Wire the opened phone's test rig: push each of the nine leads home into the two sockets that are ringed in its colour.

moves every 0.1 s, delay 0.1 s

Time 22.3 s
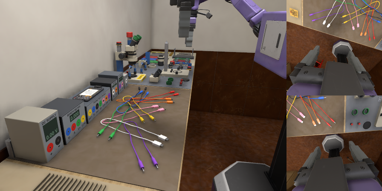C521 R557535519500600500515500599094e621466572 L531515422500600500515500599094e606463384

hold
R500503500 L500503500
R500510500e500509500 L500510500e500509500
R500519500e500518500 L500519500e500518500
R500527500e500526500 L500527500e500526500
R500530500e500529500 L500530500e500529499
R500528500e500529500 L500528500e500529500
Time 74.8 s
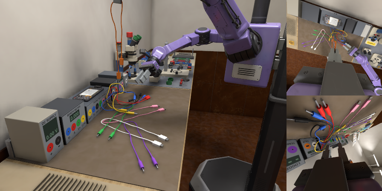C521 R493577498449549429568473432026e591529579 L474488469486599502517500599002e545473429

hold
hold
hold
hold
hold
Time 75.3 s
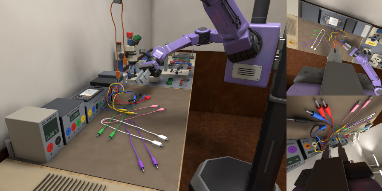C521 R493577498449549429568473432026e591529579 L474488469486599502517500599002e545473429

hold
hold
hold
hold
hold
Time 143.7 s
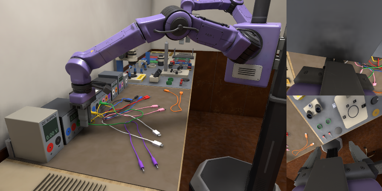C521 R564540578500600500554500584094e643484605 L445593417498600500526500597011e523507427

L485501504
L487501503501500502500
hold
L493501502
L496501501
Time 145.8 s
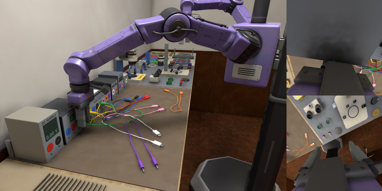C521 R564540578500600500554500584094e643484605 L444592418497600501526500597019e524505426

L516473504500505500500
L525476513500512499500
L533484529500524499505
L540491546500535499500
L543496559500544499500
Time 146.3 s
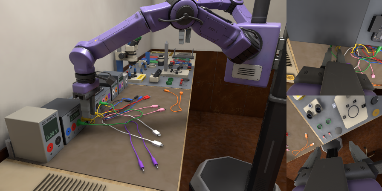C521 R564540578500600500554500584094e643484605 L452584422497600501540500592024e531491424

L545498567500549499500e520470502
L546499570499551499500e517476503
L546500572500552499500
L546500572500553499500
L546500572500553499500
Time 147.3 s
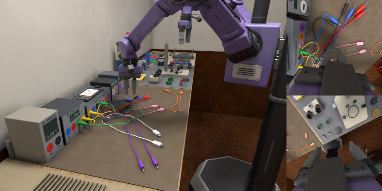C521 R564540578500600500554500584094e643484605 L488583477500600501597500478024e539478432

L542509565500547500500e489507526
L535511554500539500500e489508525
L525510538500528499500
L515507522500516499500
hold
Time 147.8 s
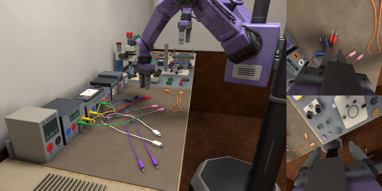C521 R564540578500600500554500584094e643484605 L503587499501600500570500428024e535480441

L502501504
hold
hold
hold
L508500506500500500487
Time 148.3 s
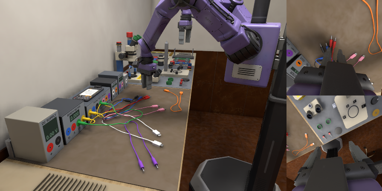C521 R564540578500600500554500584094e643484605 L504587500501600500568500427024e535481442

L515501513500500501500
L522505519
L522512520
L517527515
L509539508
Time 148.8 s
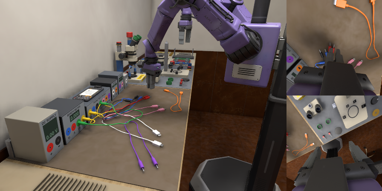C521 R564540578500600500554500584094e643484605 L511590506500600500568500427011e536480448

L503539503
L501531501
L501518500
hold
hold
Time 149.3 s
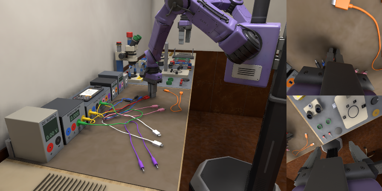C521 R564540578500600500554500584094e643484605 L512602507500600500568500427011e533485454

hold
hold
L500500500500500500490
hold
hold
hold
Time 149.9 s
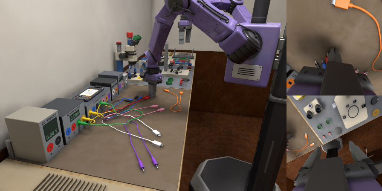C521 R564540578500600500554500584094e643484605 L512602507500600500568500427002e532485454

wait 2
L501498498500503500500
L504497495500506500500
L508497490500513500500
L512498485500518500500
L512500486500519500500
L510502488500515500500
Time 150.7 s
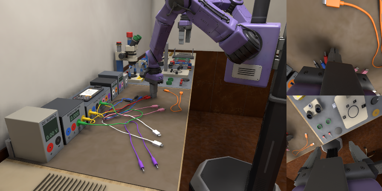C521 R564540578500600500554500584094e643484605 L514601504500600500557500418002e533483450

L506502494500509500500
L503501497500504500518
hold
hold
hold
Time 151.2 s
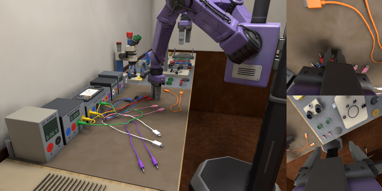C521 R564540578500600500554500584094e643484605 L516602502500600500548500412020e533483449

hold
hold
L499500501501499498500
L499500501502498497500
L497500500502497496500
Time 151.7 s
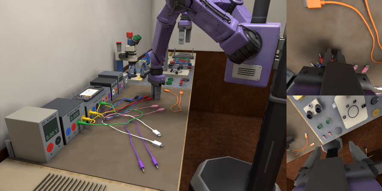C521 R564540578500600500554500584094e643484605 L516602502501600501549500413020e532484448

L494500497
L486500492
L479500488
L476500486
L478500486
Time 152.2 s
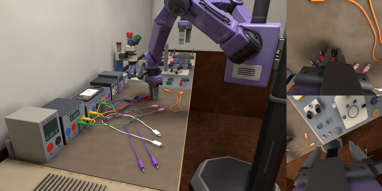C521 R564540578500600500554500584094e643484605 L511602499504600502551500414020e530487443

L484500490
L491500494
L496500498500500500500
hold
hold
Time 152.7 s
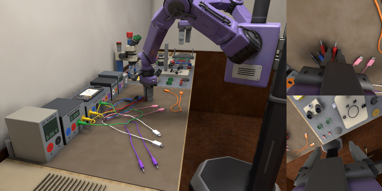C521 R564540578500600500554500584094e643484605 L506602496504600502551500414020e530488441

hold
L500500500500500500480
hold
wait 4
L500494500
L500487500e504496491
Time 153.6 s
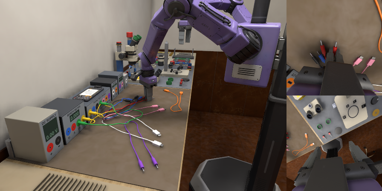C521 R564540578500600500554500584094e643484605 L506602496504600502551500414010e530488441

L499470498500498500500
L497456494500495500500
L490451482500486500500
L481457467500476500500
L472472450500463499500
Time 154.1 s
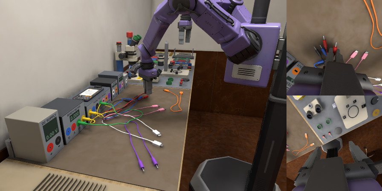C521 R564540578500600500554500584094e643484605 L504588494503600503558501418010e536482432

L464486438500454499500
L459495430500448499500
L457499428499445500500e511498478
L457500426499445500500
L457500426499444500500
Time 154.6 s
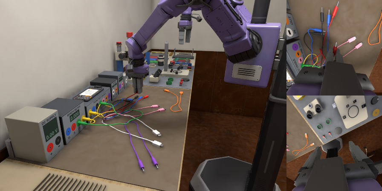C521 R564540578500600500554500584094e643484605 L488583466502600506597500476010e541480421

L456500425499444500500
L456500425499444500500
L456500426499445501500
L456500426499445501500
L457500426499445501500e486517499
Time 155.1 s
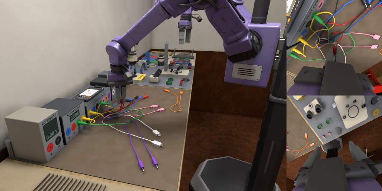C521 R564540578500600500554500584094e643484605 L471583438498600505587499549010e540482418

L456500427499445500500e482523499
L456500431499448500500e478530500
L456501438499453500500
L460504455499464501500
L466508472499476501500
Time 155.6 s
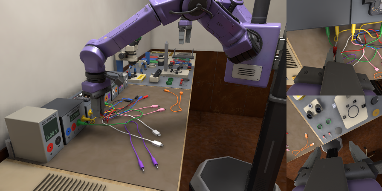C521 R564540578500600500554500584094e643484605 L455583413496600503541499591010e532494419

L477518487
L486525496
L494526499
L498520500
L500512500
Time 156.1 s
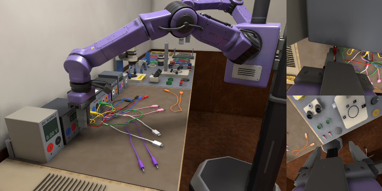C521 R564540578500600500554500584094e643484605 L448591409496600501526500597010e526504421

hold
hold
hold
L497500501
L494500502
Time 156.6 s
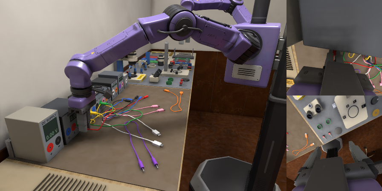C521 R564540578500600500554500584094e643484605 L448593409495600501526500597010e526505421

L491500502500499500500
L490500503
hold
hold
hold
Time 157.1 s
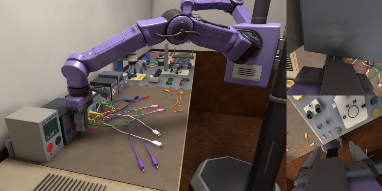C521 R564540578500600500554500584094e643484605 L445593409495600501525500597010e525508422

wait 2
L496500501
L493500502
L487500503
L482500504
L483500504
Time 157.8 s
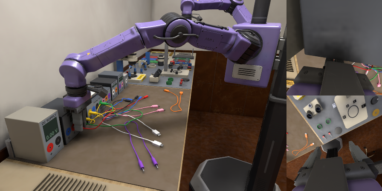C521 R564540578500600500554500584094e643484605 L443593410497600501526500597010e523512424

L485501504
L488501503
hold
L492501502
L495501501
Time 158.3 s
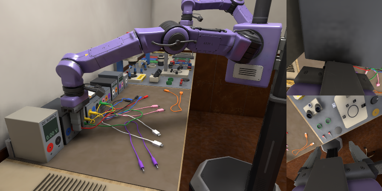C521 R565540578500600500554500584094e643484605 L442593410498600501526500597010e522516425

L498501500
L500501500
L501500500
hold
hold
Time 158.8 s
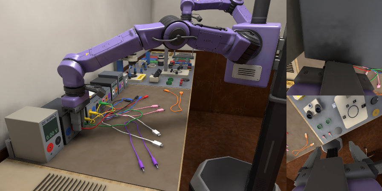C521 R564540578500600500554500584094e643484605 L442593410496600501525500597010e523512424

hold
hold
L500500501500501500510
L501500500500500500508
hold
hold
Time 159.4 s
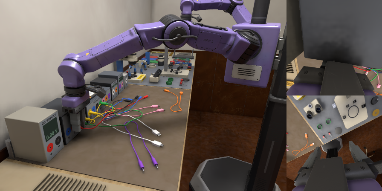C521 R564540578500600500554500584094e643484605 L442593410495600501525500597018e523511424

L500498500
L500494500
L503487500500501500500
L508477499
L515474505500504500500
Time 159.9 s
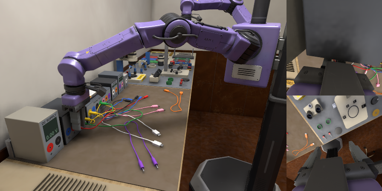C521 R564540578500600500554500584094e643484605 L443590410495600501526500597018e524508423

L523476516500509500500
L529484534500518499506
L533491553499527498500
L535496567499533497500
L536498575499536497500
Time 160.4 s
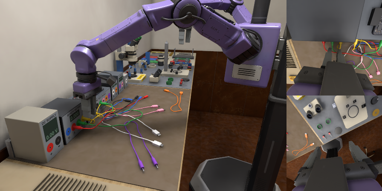C521 R564540578500600500554500584094e643484605 L453583423497600501549501587018e531492423

L537499578499538497500e512473516
L537499579499539498500e510478518
L537500580498539498500e507482520
L537500580498539498500e505485524
L536500580498538499500
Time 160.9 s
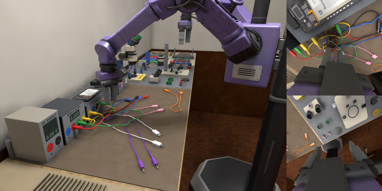C521 R564540578500600500554500584094e643484605 L469583457500600499589501547024e535483431

L536500580498538499500
L536501579498538499500
L537502579498538499500
L536505577498538499500
L534509573499536499500
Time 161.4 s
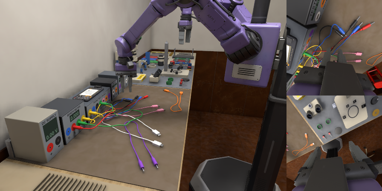C521 R564540578500600500554500584094e643484605 L482584486500600496600501501024e536480445

L528510561499530500500
L520509544500521500500
L512506526500512500500
hold
hold
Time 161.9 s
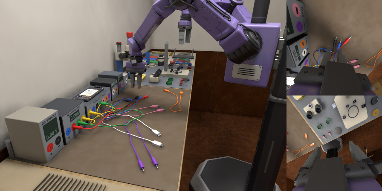C521 R564540578500600500554500584094e643484605 L490587503498600495596500472024e535481455

hold
hold
L502500507501501500486
L504501514503502499500
L506506520504503499500
L506513521504503499500
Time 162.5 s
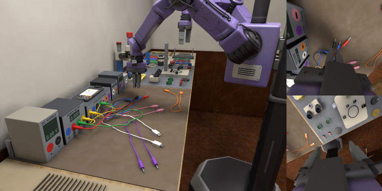C521 R564540578500600500554500584094e643484605 L492587506499600497596500470010e535482455

L505527516503502499500
L503540509e486523511
L501540503
L500532500
L500518500
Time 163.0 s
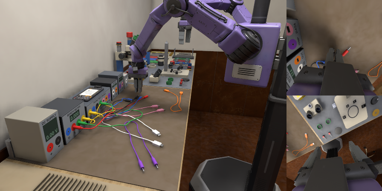C521 R564540578500600500554500584094e643484605 L493599510500600500595500469010e530490460

hold
hold
hold
L500500500500500500490
hold
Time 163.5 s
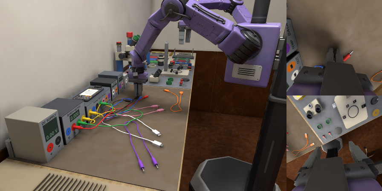C521 R564540578500600500554500584094e643484605 L493602510500600500595500469010e530491460

hold
hold
hold
hold
L498498500500499500500
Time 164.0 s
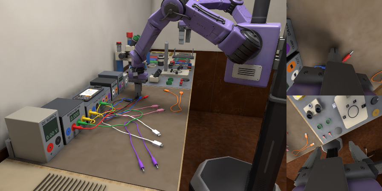C521 R564540578500600500554500584094e643484605 L493602510500600500595500469002e530491460

L496497500500496500500
L491497500500492500500
L487498500500489500500
L487500499500489500500
L490502500500491500500
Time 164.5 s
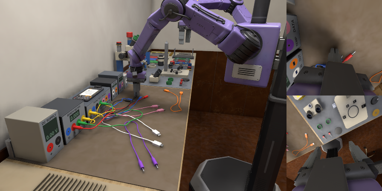C521 R564540578500600500554500584094e643484605 L489601510500600500598500478002e529491461

L494502499
L497502500500497500518
hold
L500500500
hold
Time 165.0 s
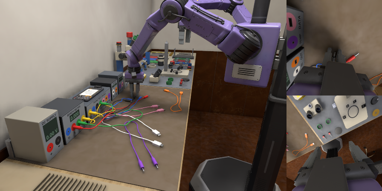C521 R564540578500600500554500584094e643484605 L488602510500600500599500483020e529492462

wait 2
L501499499510499499500
L502498499520497498500
L501498497522497497500
L501498494518498498500
L499499488
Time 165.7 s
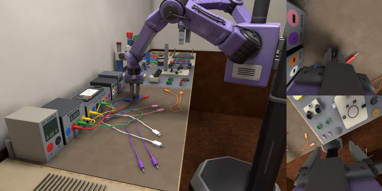C521 R564540578500600500554500584094e643484605 L488601510502598517599500486020e527493449

L499499482
L498500479
L498500480
L498500485500500499500
hold
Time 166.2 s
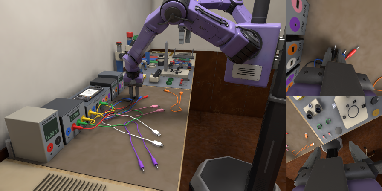C521 R564540578500600500554500584094e643484605 L488601503503597523599501486020e527493441

hold
L500500499500500500480
hold
hold
hold
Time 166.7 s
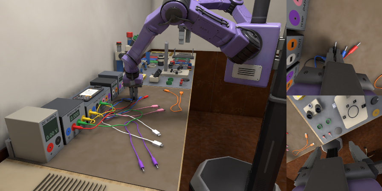C521 R564540578500600500554500584094e643484605 L487601502503597523599500486011e527493440

hold
hold
L500495500
L500487500
L499470499500499500500
L498456495500498500500
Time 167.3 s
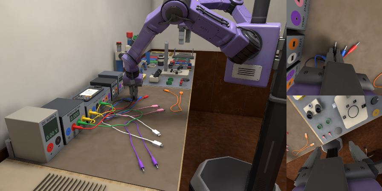C521 R564540578500600500554500584094e643484605 L487596501503597523599500486011e528491439

L494452482500493500500
L490458467500488500500
L484473450501482500500
L479486437501478499500
L476496429501475499500
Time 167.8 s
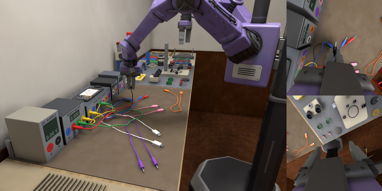C521 R564540578500600500554500584094e643484605 L483583488499597525600500503011e535484428

L474499425501473500500e515501462
L474500424501473500500
L474500424501472501500
L474501423501472501500
L474501423501472501500
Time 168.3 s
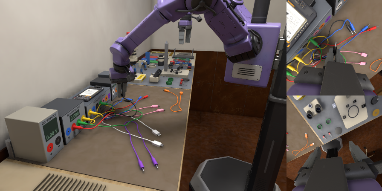C521 R564540578500600500554500584094e643484605 L472583459490596525592500539011e541484414

L474501423501473501500
L474500423500473501500
L474500423500473501500e503504492
L474500423500472501500e498502501
L474500424500472501500e495505501
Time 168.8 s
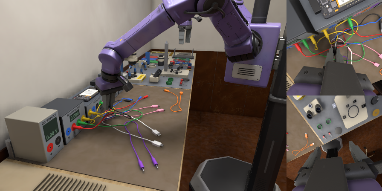C521 R564540578500600500554500584094e643484605 L462583429481596521572499570011e544486408

L474500424500472502500e493510498
L474499424500473502500
L474500425500473502500
L473500430500475502500
L471500438500477501500
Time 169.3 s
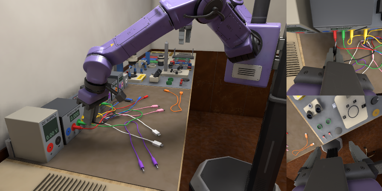C521 R564540578500600500554500584094e643484605 L451583399473595513541500591011e540493406

L472503456500483501500
L474508473500489501500
L482517487499494501500
L489524495
L495524498
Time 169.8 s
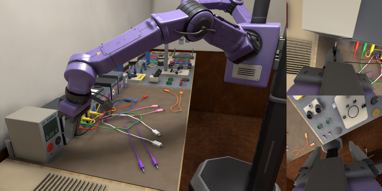C521 R564540578500600500554500584094e643484605 L442587388470595508526500597011e533505407

L498519500
L500511500
hold
hold
hold
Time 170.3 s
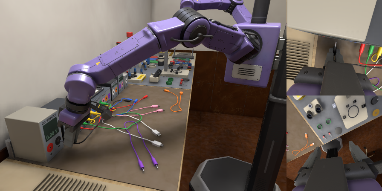C521 R564540578500600500554500584094e643484605 L442592388470595508525500597011e532507407

L497500501
L494500502
L491500503
L491500502
L493500502
hold
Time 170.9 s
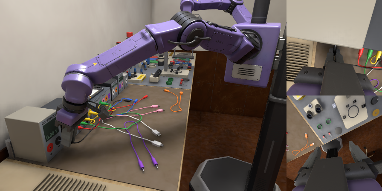C521 R564540578500600500554500584094e643484605 L439593388470595507525500597011e530510408

hold
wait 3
L497499501
L494499502
L488499503
L483500504
